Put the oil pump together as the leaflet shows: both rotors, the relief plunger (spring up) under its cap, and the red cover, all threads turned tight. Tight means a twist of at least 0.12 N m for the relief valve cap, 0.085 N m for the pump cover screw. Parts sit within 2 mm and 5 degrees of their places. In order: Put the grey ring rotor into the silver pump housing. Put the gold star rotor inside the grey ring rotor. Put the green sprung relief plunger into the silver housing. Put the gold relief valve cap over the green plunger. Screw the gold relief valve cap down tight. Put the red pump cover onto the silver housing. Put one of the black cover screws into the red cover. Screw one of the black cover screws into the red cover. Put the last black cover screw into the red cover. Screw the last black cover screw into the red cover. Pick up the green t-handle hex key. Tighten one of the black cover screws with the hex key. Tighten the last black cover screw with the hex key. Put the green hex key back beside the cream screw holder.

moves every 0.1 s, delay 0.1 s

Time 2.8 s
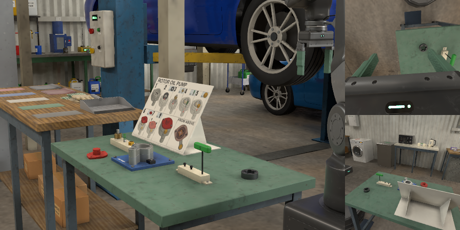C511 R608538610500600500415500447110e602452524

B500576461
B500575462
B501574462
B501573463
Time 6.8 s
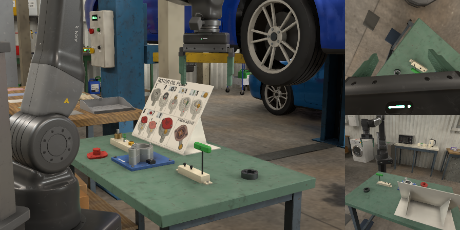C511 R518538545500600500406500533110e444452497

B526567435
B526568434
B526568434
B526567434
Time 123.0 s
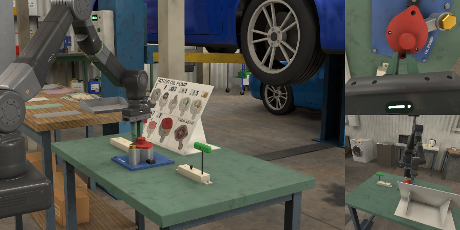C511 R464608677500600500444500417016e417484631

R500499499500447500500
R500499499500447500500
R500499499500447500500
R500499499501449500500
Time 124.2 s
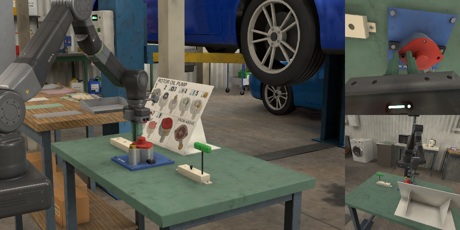C511 R464608677500600500568500427016e417484631

hold
hold
hold
R499499499500503500500
R499499499500522500500
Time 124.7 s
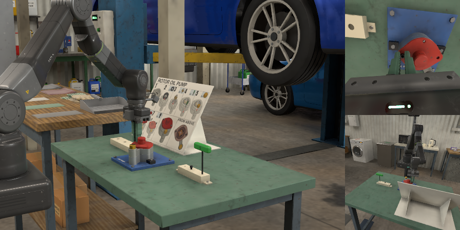C511 R464608677500600500567500426009e417484631

R499499499500543500500
R499499499500554500500
R499499499500556500500
R499499499500555500500
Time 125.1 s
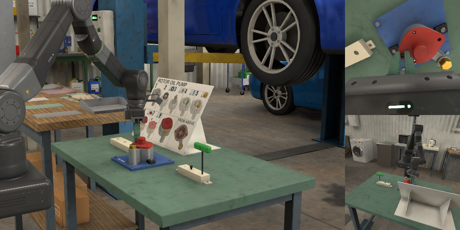C511 R464608677500600500501500400009e417484631

R499499499500555500500
R499499499500556500500
R499499499500556500500
R499499499500555500500
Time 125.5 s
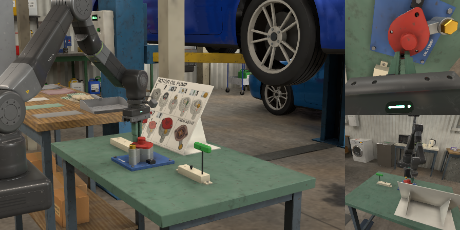C511 R464608677500600500427500432009e417484631

R499499499500555500500
R499499499500555500500
R499499499500555500500
R499499499500555500500
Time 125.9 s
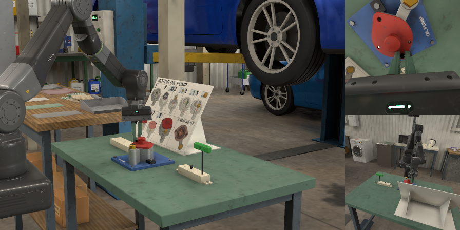C511 R464608677500600500400500497009e417484631

R499499499500555500500
R499499499500555500500
R499499499500555500500
R499499499500555500500
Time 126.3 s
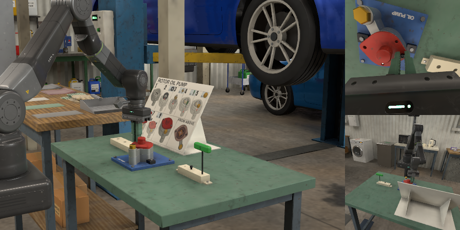C511 R464608677500600500438500578009e417484631

R499499499500554500500
R499499499500554500500
R499499499500555500500
R499499499500555500500
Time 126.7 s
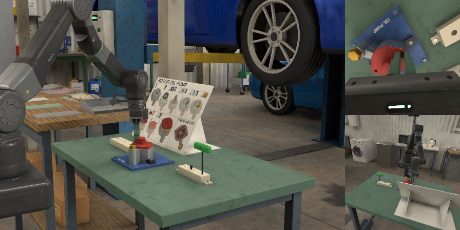C511 R464608677500600499505501600009e417484631

R499499499501555500500
R499499499501555500500
R499499499500555500500
R499499499500555500500
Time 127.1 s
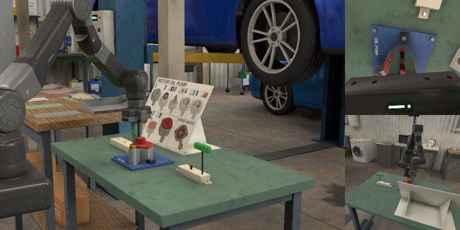C511 R464608677500600500577500564009e417484631

R499499499500555500500
R499499499500555500500
R499499499500551500500
R499499499500532500500
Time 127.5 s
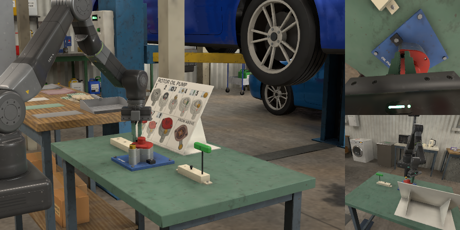C511 R464608677500600500598500479009e417484631

R499499499501512500500
hold
hold
R499499499500499500510
R499499499500499500507
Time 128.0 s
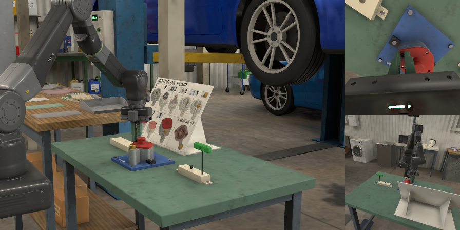C511 R464608677500600500595500469009e417484631

hold
hold
hold
hold
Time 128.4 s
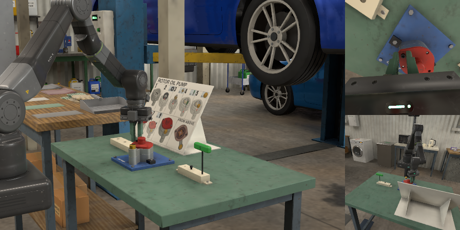C511 R464608677500600500595500470016e417484631

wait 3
R500491499
R501481498500498500510
R505475493500486499500
R510475488499472497500
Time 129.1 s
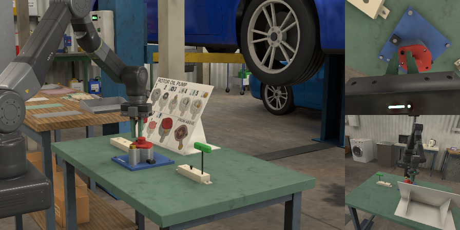C511 R464603677500600500596500473016e416482629

R514481484498461496500
R517490482497454496500
R518497481496451496500
R518499480495450496500
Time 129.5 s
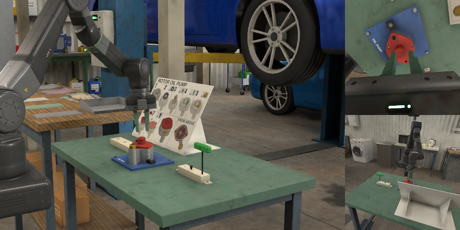C511 R472597669507600499591494542026e417477623

R517499481495450496500
R517500481494450496500
R517501481493451496500
R517502481492451496500
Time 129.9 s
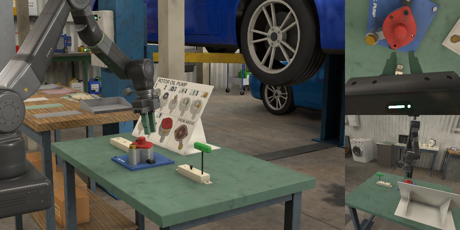C511 R479597661514599498538497593026e419476620

R517503481491451496500
R517503481490451496500
R517503481489451496500
R517504482488451496500
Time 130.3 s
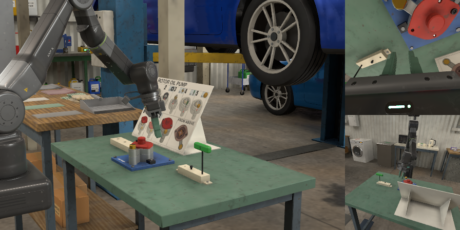C511 R487599653522597497466511593026e422476617

R517505481486452497500
R517505481486452497500
R517504482485452497500
R517504482484453497500
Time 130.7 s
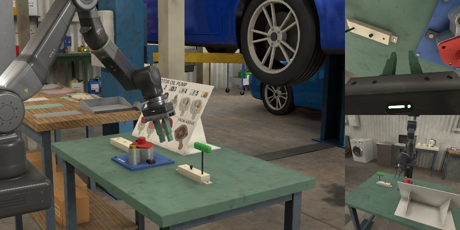C511 R495601646529595495414528543026e426477615

R516505482484453497500
R516506482483453497500
R516506482482453497500
R516506482481454498500
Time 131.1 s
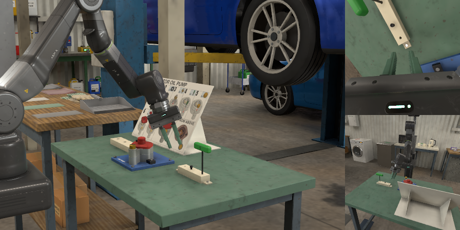C511 R501603639536593495408534479026e429478614

R516507482480455498500
R516508483479455498500
R517508482479456498500
R516510482480459498500
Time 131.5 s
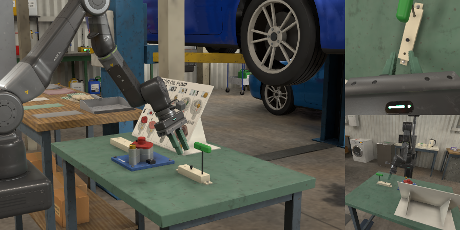C511 R510607631543590493453516413026e437481610

R513511485484469498500
R509510490490480499500
R504506494495490500500
hold
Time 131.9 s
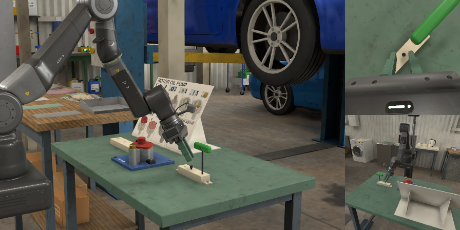C511 R514612626547588493484501401026e441484609

hold
R500499500
R500500500
R500506499
R499512499500500499500
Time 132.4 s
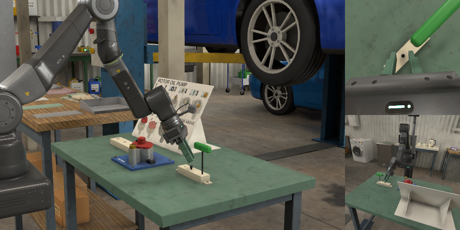C511 R514612626547588493485500401026e442484608

R499514499
R499512499
R500507500
hold
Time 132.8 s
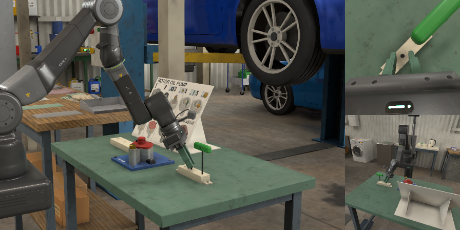C511 R514618626547588493485500401026e446488609

hold
R499499499500500500474
R499499499
hold
hold
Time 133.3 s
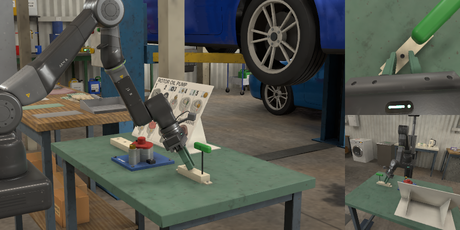C511 R514618626547588493485500401025e446488609

hold
hold
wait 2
R499491500
R496483502500499500500
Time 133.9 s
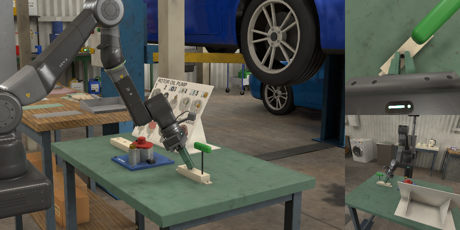C511 R514617626547588493485500401009e445488609

R486479510500497500500
R477479519500494500500
R469480526500492501500
R464481530500491501500
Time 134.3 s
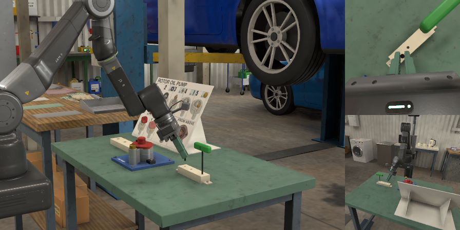C511 R508609632548588496492500400009e439482609

R462483532500490500500
R462485532500490500500
R462487532500490500500
R462489532500490500500
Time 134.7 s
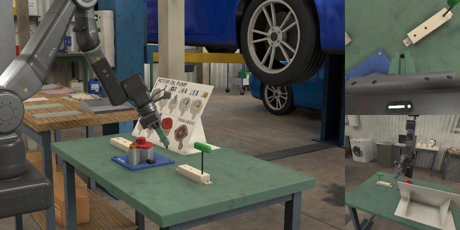C511 R491602646548588503506500400009e426475613

R464492530501491500500
R468497526501492500500
R479503517500495500500
R489507509500498500500
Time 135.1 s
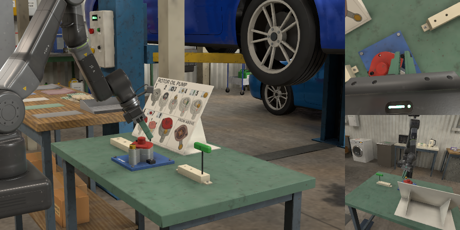C511 R476600659547588509519500402009e415473618

R495505503
hold
hold
hold
R500500499
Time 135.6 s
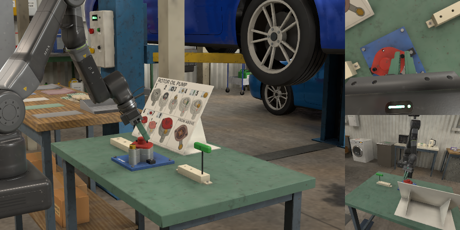C511 R475602660547588509519500402009e415473619

hold
R500501499
R500503499
R500504499
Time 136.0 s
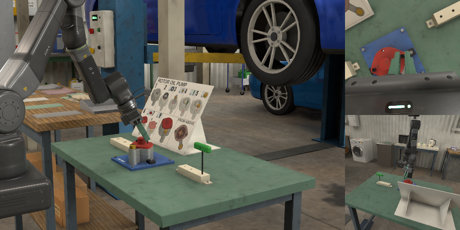C511 R475602660547588509520500402009e416474619

R500505499
R499505499
R499505499
R499504499
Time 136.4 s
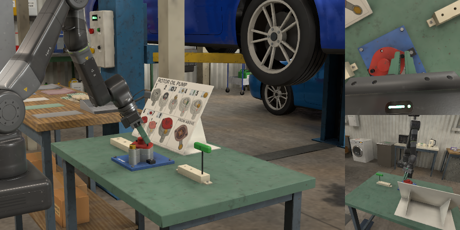C511 R475605660547588509519500402009e417475620

R499505499
R499505499
hold
hold
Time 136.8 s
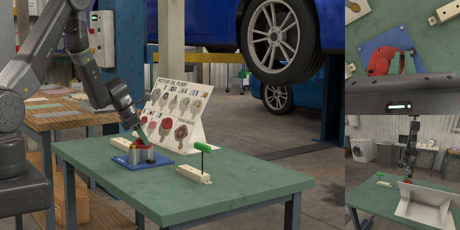C511 R475607660547588509519500402009e419477621

R500500499500499500510
R500500499500499500507
hold
hold
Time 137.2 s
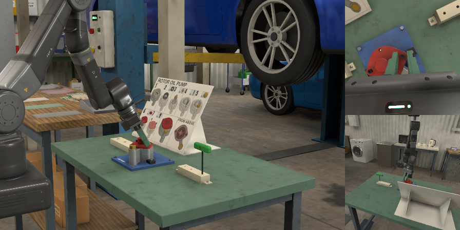C511 R475607660547588510520500402016e419476621

R501499499500501501500
R501499499499501505500
R501499499498500509500
R499499499498500512500
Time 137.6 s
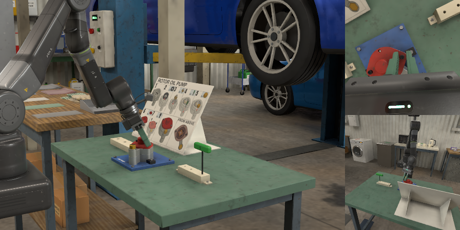C511 R476607660541591508520500402016e418476622

R498499499497500514500
R497500499497500516500
R497500499497500517500
R498499500496500517500
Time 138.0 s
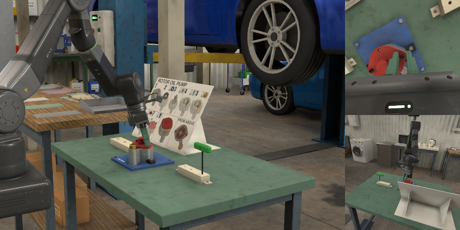C511 R475607660522597505520500402016e418477622

R498499500496500517500
R499499499497500514500
R499499499499500508500
hold
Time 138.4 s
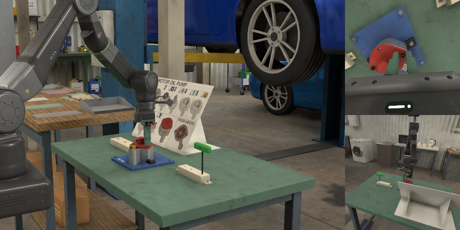C511 R475607660501600500520500402016e423480622

hold
R500499499500500500484
hold
hold
hold
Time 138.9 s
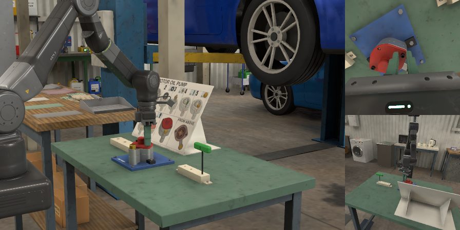C511 R475607660500600500520500402010e424481622

hold
hold
R499500500500508499500
R499500500500529499500
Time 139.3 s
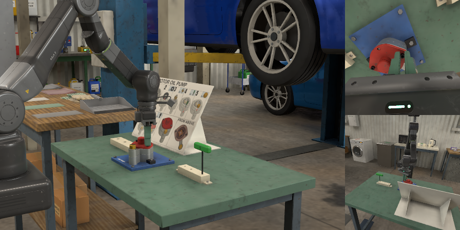C511 R475607660500600500518500402009e424480622

R499500500500547500500
R499500500501554500500
R499500500501555500500
R500500500500556500500
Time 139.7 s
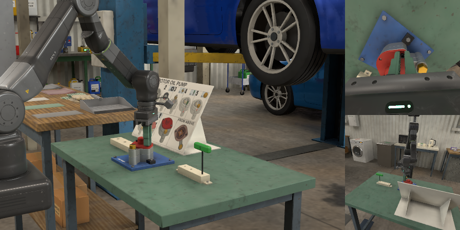C511 R475607660500600500462500408009e424480622

R500500500500556500500
R500500500500555500500
R500500500501555500500
R500500500501556500500
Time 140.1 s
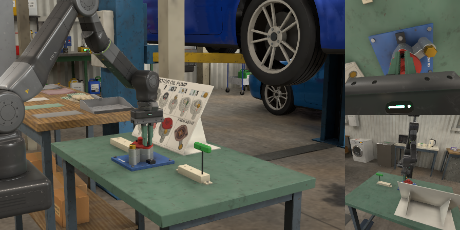C511 R475607660500600499406500465009e424481622

R500500500500556500500
R500500500500555499500
R500500500500555499500
R500500500501555500500
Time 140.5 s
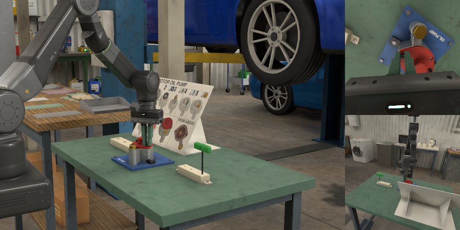C511 R475607660500600499411500545009e424481622

R500500500501556500500
R500500500500556500500
R500500500500555500500
R500500500500555499500
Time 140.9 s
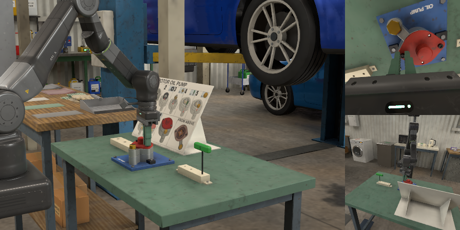C511 R475607660499600499472500596009e424481622

R500500500500556499500
R500500500500556499500
R500500500501555500500
R500500499501555500500
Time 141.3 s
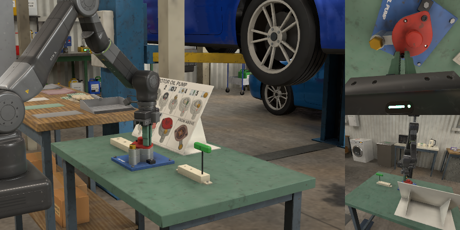C511 R475607660499600499560501580009e424481622

R500500499500555499500
R500500499500555499500
R500500499500555500500
R500499499500555500500
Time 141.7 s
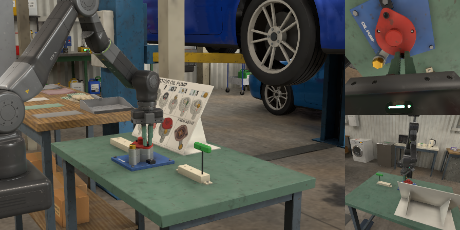C511 R475607660500600500599500510009e424481622

R500499499500546499500
R500499499500525499500
R500499499500508500500
hold
